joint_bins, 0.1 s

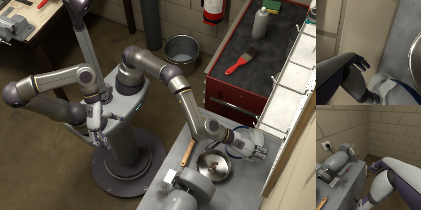R joints -52 -14 121 -52 90 142, 339 -241 1188, 45 24 -86, 24 -96 -14, 106, tips 16 -12 136, 28 115 137, 6 116 138, -18 116 134. L joints -23 64 54 -85 53 48, 781 105 988, 24 59 -77, -97 14 -19, 83, tips 16 -2 137, 27 -101 138, 5 -101 138, -16 -101 134. Camera 967 -615 2432, -38 39 -84, 78 62 -7

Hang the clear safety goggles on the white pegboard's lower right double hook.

128 128 128 128 128 128 255 128 128 128 128 128 128 128 128 128 128 128 128 130 128 132 124 126 133 159 128 124 128 128 132 128 128 132 128 128 132 128
